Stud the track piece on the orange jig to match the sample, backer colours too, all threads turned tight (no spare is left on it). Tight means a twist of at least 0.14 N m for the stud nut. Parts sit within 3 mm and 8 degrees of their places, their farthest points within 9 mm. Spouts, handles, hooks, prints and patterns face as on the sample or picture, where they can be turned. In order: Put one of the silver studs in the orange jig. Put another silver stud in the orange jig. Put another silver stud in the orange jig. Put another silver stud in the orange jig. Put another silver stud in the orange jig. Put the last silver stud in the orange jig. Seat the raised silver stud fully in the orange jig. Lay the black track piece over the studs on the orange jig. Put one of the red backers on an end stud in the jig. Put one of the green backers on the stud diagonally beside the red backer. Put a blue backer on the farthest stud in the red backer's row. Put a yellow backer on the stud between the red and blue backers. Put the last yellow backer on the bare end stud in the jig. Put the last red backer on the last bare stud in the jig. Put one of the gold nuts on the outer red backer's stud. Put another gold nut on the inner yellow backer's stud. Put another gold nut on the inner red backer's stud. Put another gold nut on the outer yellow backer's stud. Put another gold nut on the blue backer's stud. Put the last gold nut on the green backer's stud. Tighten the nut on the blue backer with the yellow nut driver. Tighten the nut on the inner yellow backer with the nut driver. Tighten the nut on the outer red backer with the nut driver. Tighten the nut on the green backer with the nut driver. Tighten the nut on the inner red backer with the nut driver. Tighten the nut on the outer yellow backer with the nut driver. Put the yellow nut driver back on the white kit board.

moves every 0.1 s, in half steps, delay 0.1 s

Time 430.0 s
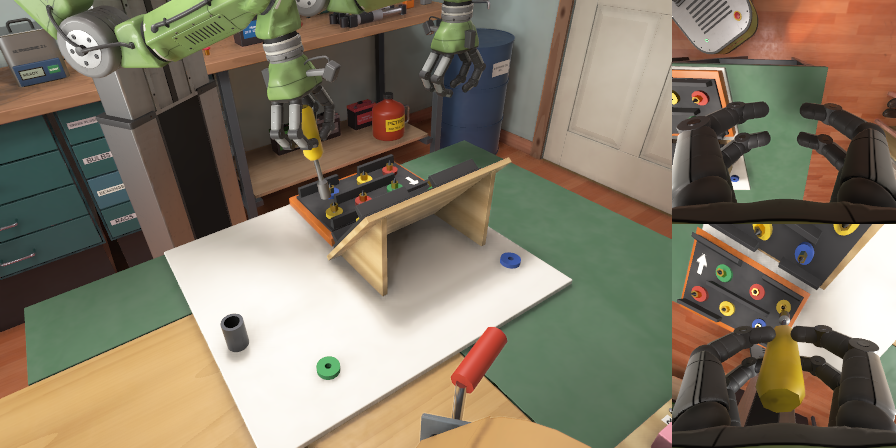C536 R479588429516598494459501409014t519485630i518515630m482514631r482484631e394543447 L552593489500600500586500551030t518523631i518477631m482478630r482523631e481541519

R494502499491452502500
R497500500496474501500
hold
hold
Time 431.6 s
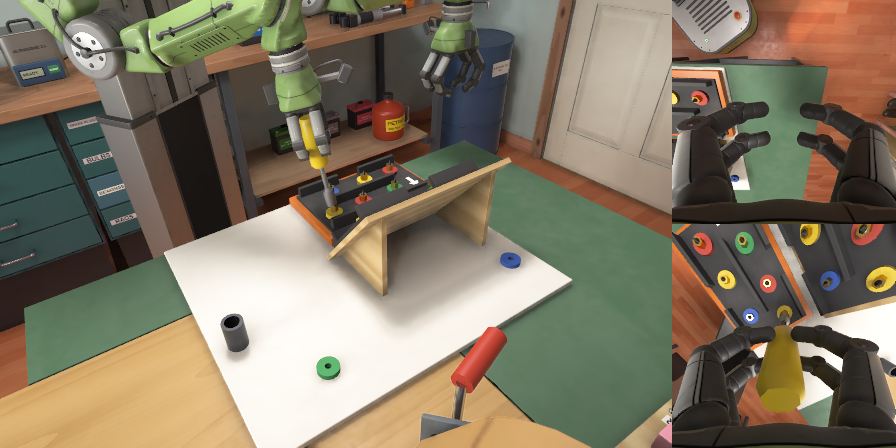C536 R481592427517599497503496400014t519485630i518515630m482514630r482484630e397545447 L552593489500600500586500551030t518523631i518477631m482478630r482523631e481541519

R506498498i501488493m501489494r501514491
R509500498501500504500i501488493m501489494r501514491
R510500497502500509500i502488493m502489494r501514491
R515500496504500515500i502488493m502489494r502514491
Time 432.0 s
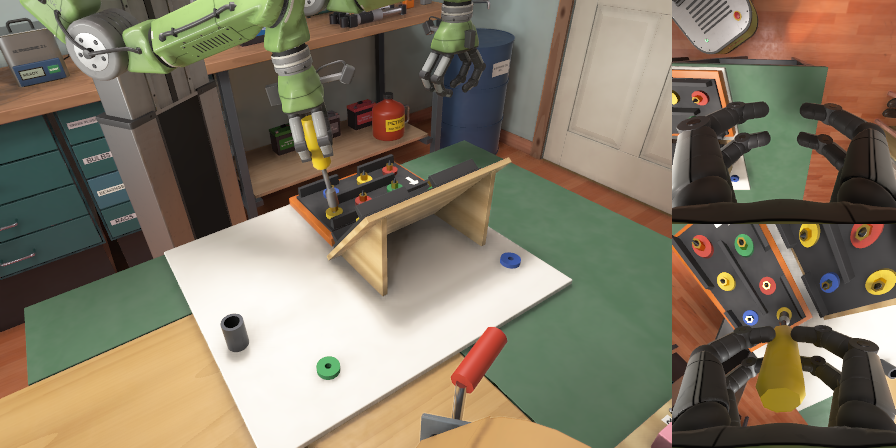C536 R482592427516599497503496400014t519485630i518515630m482514630r482484630e399545447 L552593489500600500586500551030t518523631i518477631m482478630r482523631e481541519

R517502496507500520500i502488493m502489494r502514491
R516500497505500519500t499504498i502488493m502489494r502514491
R510500497503500513500i502488493m502489494r502514491
Ri502488493m502489494r502514491
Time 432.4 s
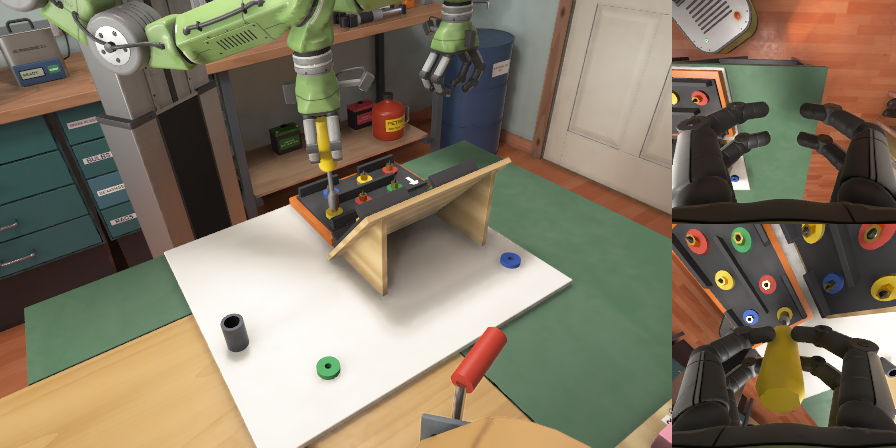C536 R486593426503600501503500400014t519484630i518515630m482515630r482484630e410542444 L552593489500600500586500551030t518523631i518477631m482478630r482523631e481541519

R498498501501500502500i502489493m502489494r502514491
Ri502489493m502489494r502514491
Ri502489493m502489494r502514491
Ri502489493m502489494r502514491
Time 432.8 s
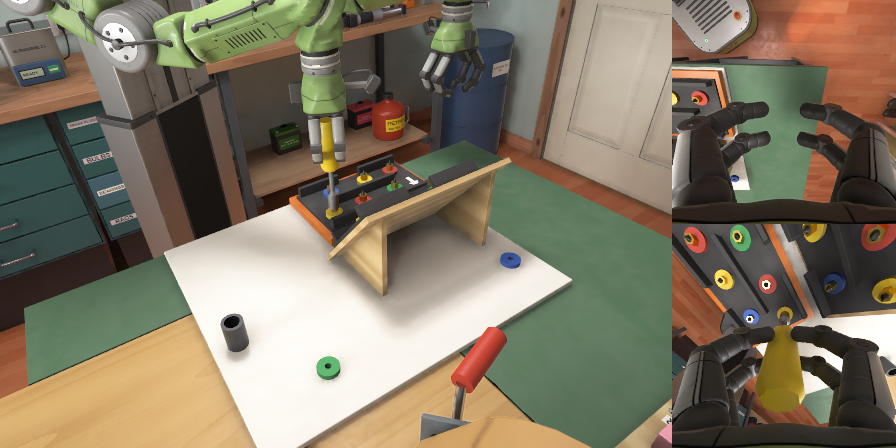C536 R486593426500600502503502400015t519484631i518515630m482515630r482484630e412541443 L552593489500600500586500551030t518523631i518477631m482478630r482523631e481541520

R497502500500506500500i502489493m502489494r502514491
R497504500499514498500i502489493m502489494r502514491
R496506501499530498500i502489493m502489494r502514491
R497506503500550500500i502489493m502489494r502514491
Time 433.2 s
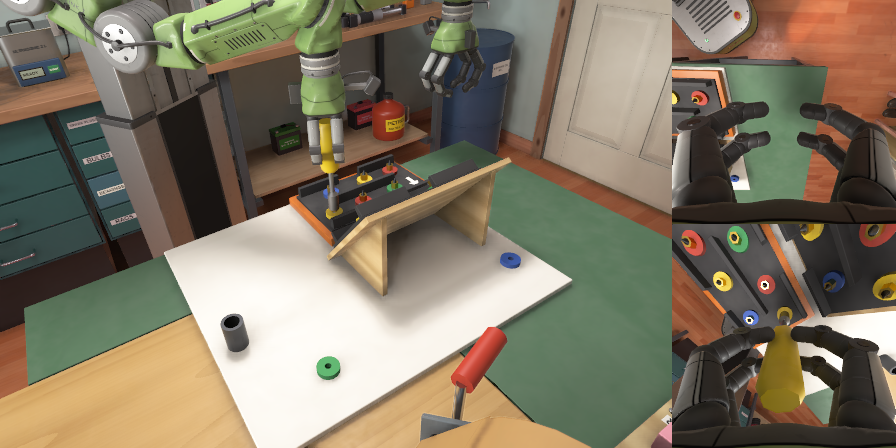C536 R486593426501600501499501400015t519484630i518515630m482515630r482484630e412542444 L552593489500600500586500551030t518523631i518477631m482478630r482523631e481541519

R497508503500578500500i502489493m502489494r502514491
R497508503500600500500i502489493m502489494r502514491
R498504501499612498500i502489494m502489494r502514491
R498500501499614498500i502489494m502489494r502514491
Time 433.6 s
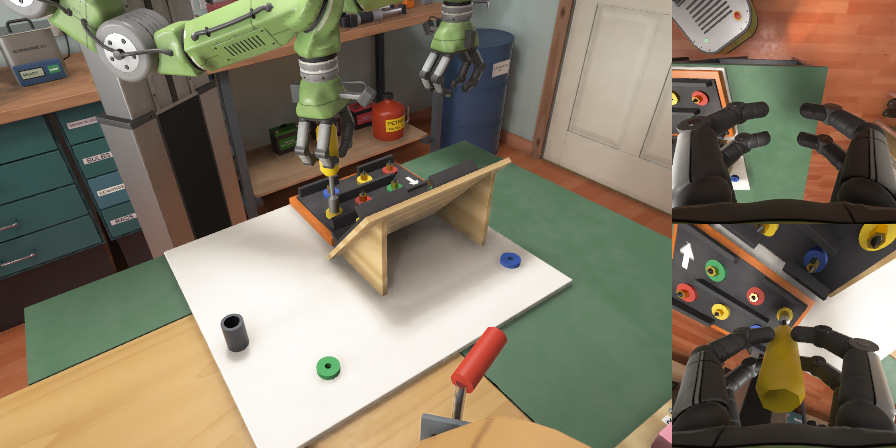C536 R486595426501600501449501414015t518484630i518515630m482515630r482484630e411546444 L552593489500600500586500551030t518523631i518477631m482478630r482523631e481541519

R498500501500614500500i502489494m502489494r502514491
R497500503500614500500t500505497i502489493m502489494r502514491
R497500503500616500500i502489493m502489494r502514491
R498498501500616500500i502489493m502489494r502514491
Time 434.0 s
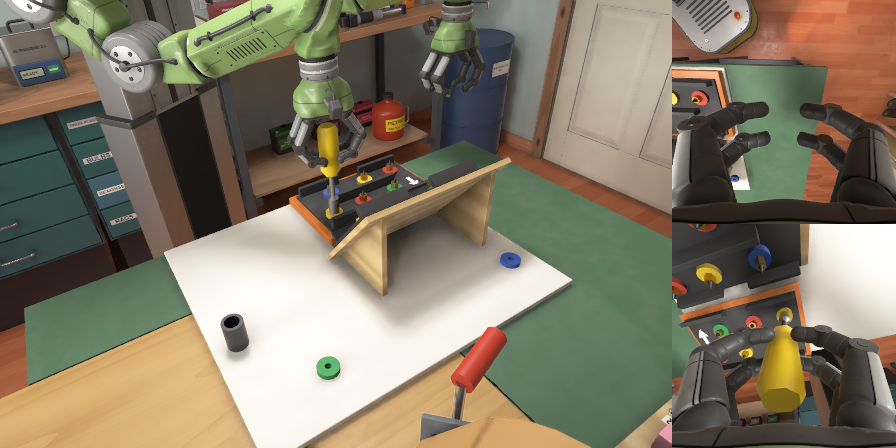C536 R486595426502600499402501480015t519484630i518515630m482515630r482484630e412550444 L552593489500600500586500551030t518523631i518477631m482478630r482523631e481541519

R498500501500614500500i502489493m502489494r502514491
R498500501500614500500i502489493m502489494r502514491
R498498501500614500500i502489493m502489494r502514491
R500498500500614500500i502489493m502489494r502514491e510504500
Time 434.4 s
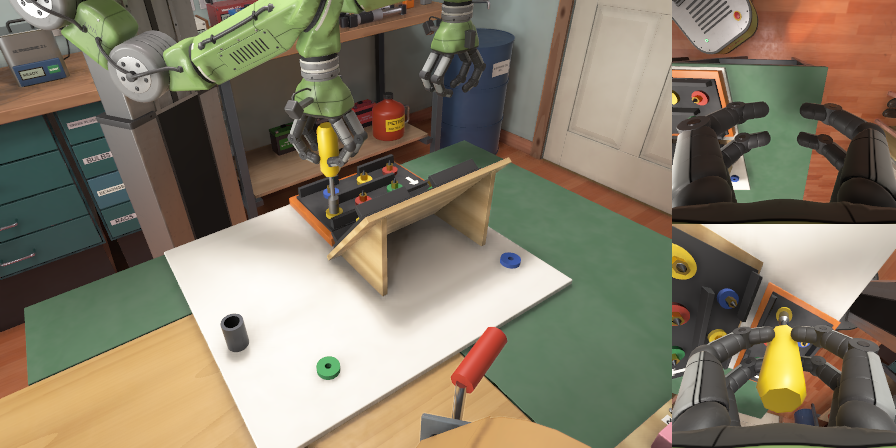C536 R486595426501600498419502559015t519484630i518515630m482515630r482484630e413554443 L552593489500600500586500551030t518523631i518477631m482478630r482523631e481541519

R500498500500614500500i502489493m502489494r502514491
R500498500500614500500i502489493m502489494r502514491e509496498
R498498501500614500500i502489493m502489494r502514491e504490499 Le502508499
R498498501500614500500i502489493m502489494r502514491e504490499
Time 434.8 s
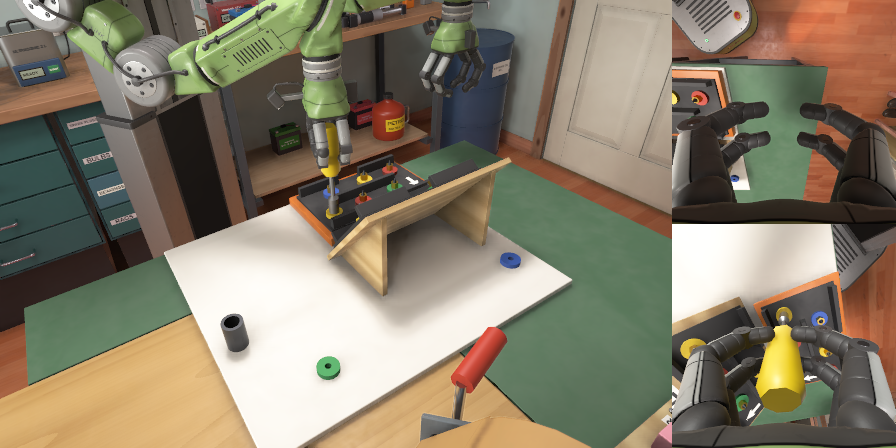C536 R486595426499600498489502599015t519484630i518515630m482515630r482484630e415555443 L552593489500600500586500551030t518523631i518477631m482478630r482523631e481540520

R497498500500616500500i502489493m502489494r502514491e506496498
R499498498500616500500i502489493m502489494r502514491e506500498
R499498498500614500500i502489493m502489494r502514491e506498498
R497498500500614500500i502489494m502489495r502514492e503496497
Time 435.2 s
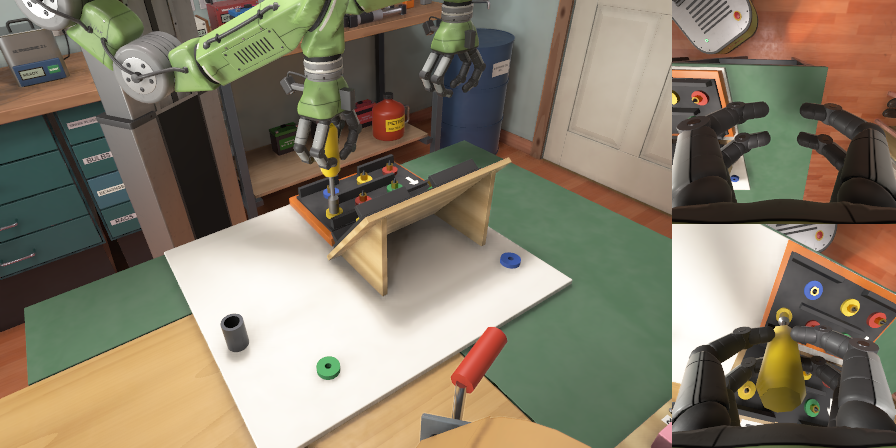C536 R487595426498600499567502575015t519484630i518515630m482515630r482484630e415554443 L552593489500600500586500551030t518523631i518477631m482478630r482523631e481542519

R497498500500616500500i502489494m502489495r502514492e502498499
R497498500500616500500i502489494m502489495r502514492e502502499
R497498500500614500500i502489494m502489495r502514492e502502499
R497498500500612500500i502489494m502489495r502514492e498502501
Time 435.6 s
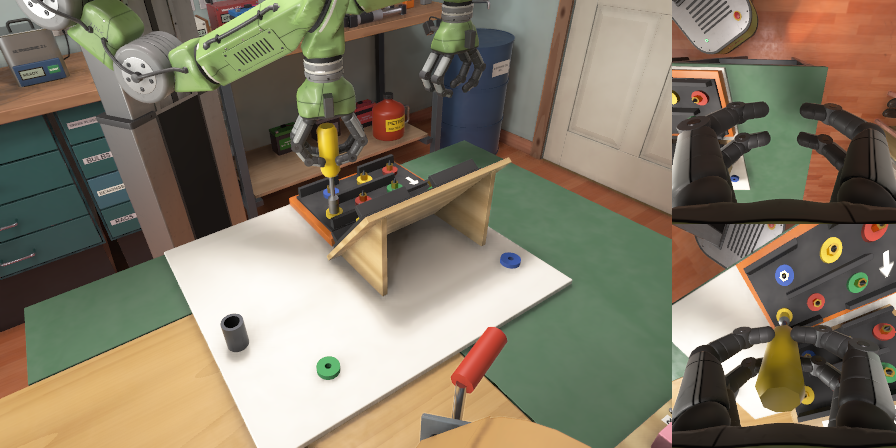C536 R487595426498600501600502501015t519484630i518515630m482515630r482483630e415554443 L552593489500600500586500551030t518523631i518477631m482478630r482523631e481542519

R497498500500604500500i502489494m502490495r502514492
R496498501500592500500i502489494m502490495r502514492
R497498503500570500500i502489494m502490495r502514492
R498498501500546500500i502489494m502490495r502514492
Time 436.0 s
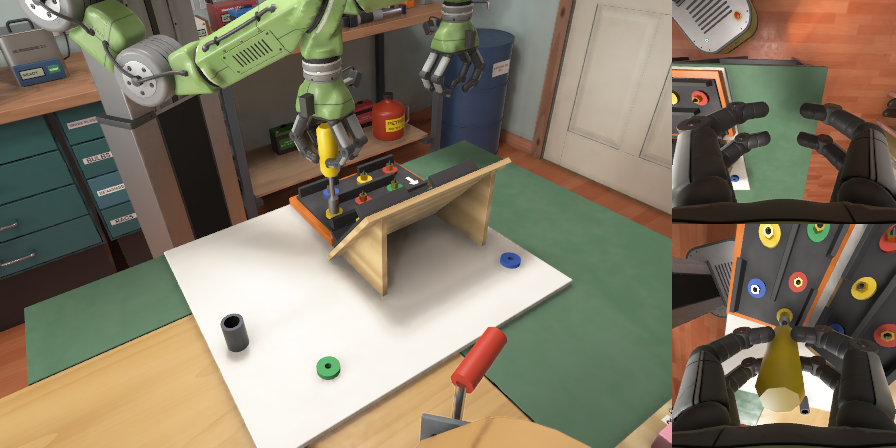C536 R486595426499600502574502433015t519484630i518515630m482515630r482484630e415556443 L552593489500600500586500551030t518523631i518477631m482478630r482523631e481542519

R497498500500524500500t499506497i502489494m503490495r502514491
Ri502489494m503490495r502514491
Ri503489494m503489495r502514492
R498500501500500500500i503489493m503489494r502514491
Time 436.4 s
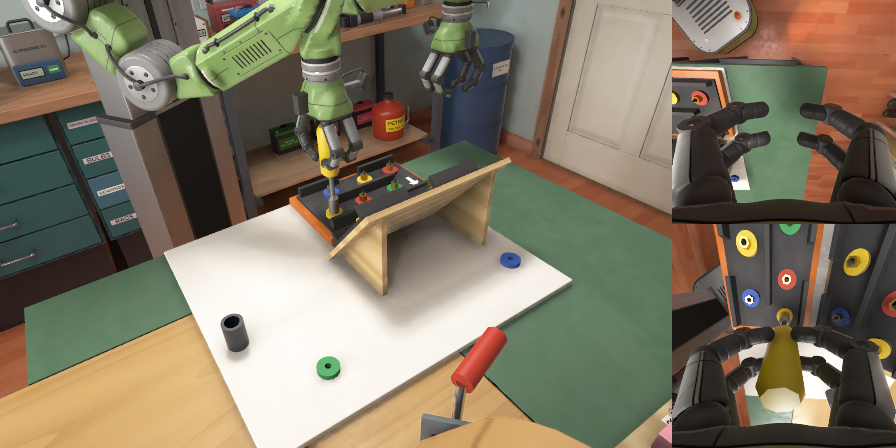C536 R486595426500600502557502418015t518484631i518515630m482515631r482484630e415557443 L552593489500600500586500551030t518523631i518477631m482478630r482523631e481542519

Ri503489493m503489494r502514491
Ri503489494m503489495r502514492
Rt500504497i502491495m502491496r502511494
Rt500501499i501497499m501497499r501504498
R497498500500498500500t500499500i500501500m500501500r500499500
R497498503499496498500t500498500
R497498503499492498500t500498500i500503500m500503500r500498500
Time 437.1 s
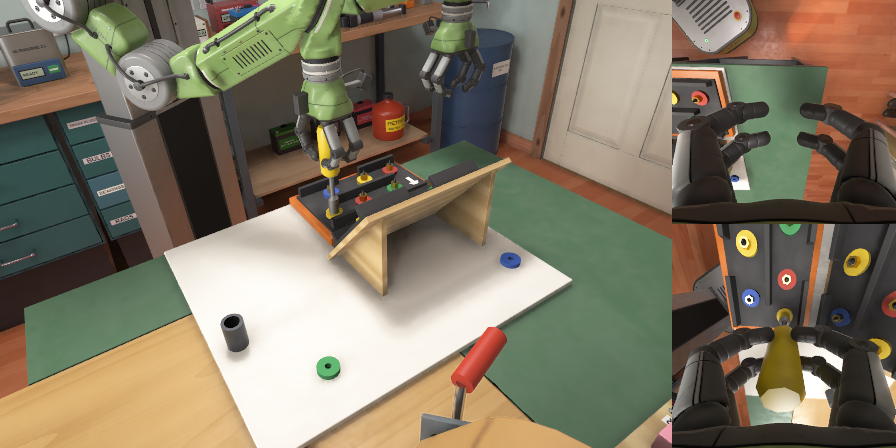C536 R486595426500600502557502418016t518483631i518515630m482515631r482483630e416557443 L552593489500600500586500551030t518523631i518477631m482478630r482523631e481542519

R497498503499484498500t500497500i500503500m500503500r500497500
R498498501499470498500t500497500i500504500m500504500r500496500
R498498501499446498500r500498500
R498498501497422500500i500503500
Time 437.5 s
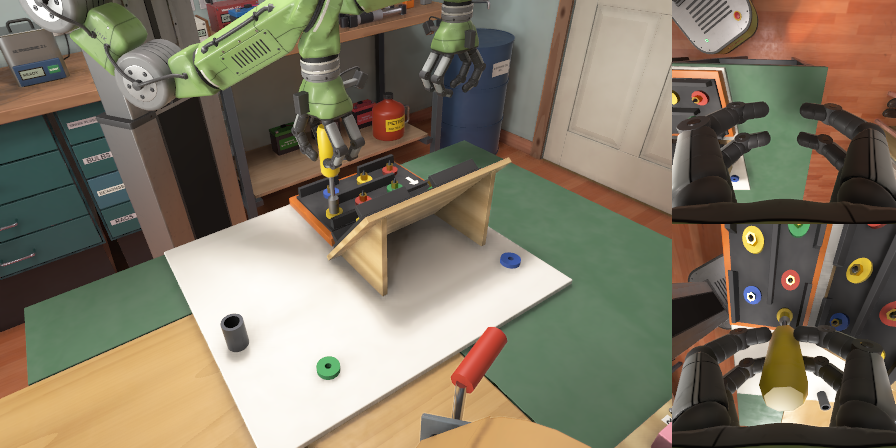C536 R486595426500600501567500426022t518480631i518518631m482519631r482481630e415557443 L552593489500600500586500551030t518523631i518477631m482478630r482523631e481542519

R498498501498404501500m500501500
R498500501500392500500
R497500500500386500500
R497498500500386500500r500499500
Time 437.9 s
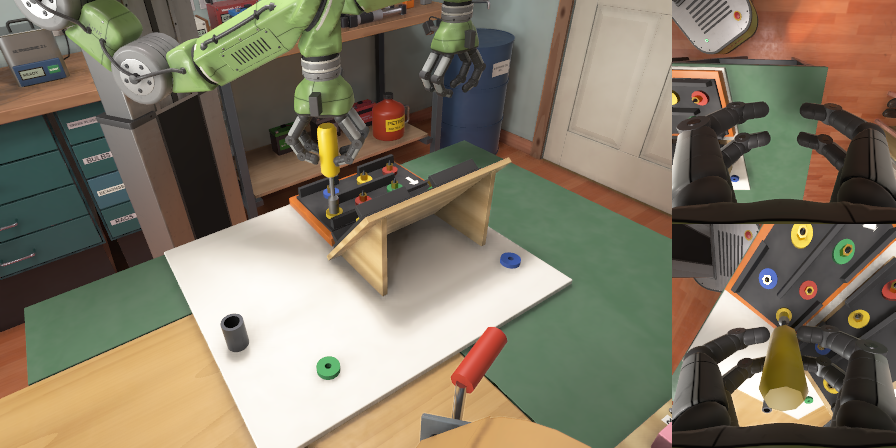C536 R486595426500600500599500483026t518479631i518521631m482521631r482480630e414554443 L552593489500600500586500551030t518523631i518477631m482478630r482523631e481542519

R497498500500386500500
R498498501500384500500
R498500501500386500500
R498500501500386500500
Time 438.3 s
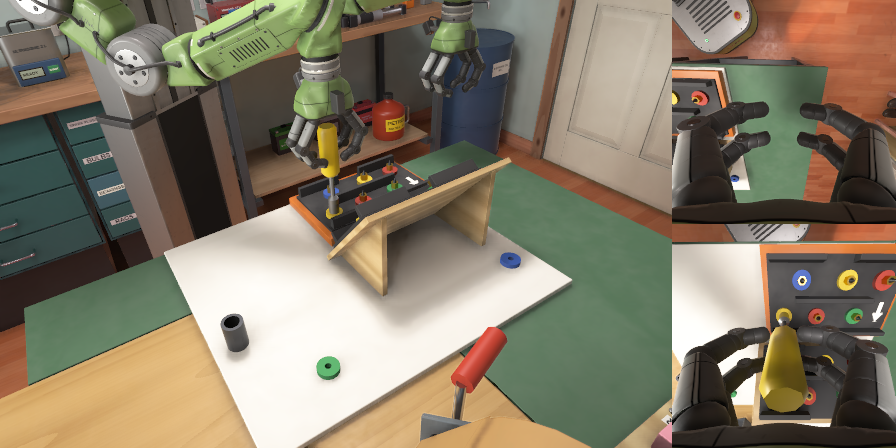C536 R486595426500600500579500562026t518479631i518521631m482521631r482479630e413551443 L552593489500600500586500551030t518523631i518477631m482478630r482523631e481542519

R497498500500386500500
R497498500499384498500
R498498501499386498500
R498500501500386500500
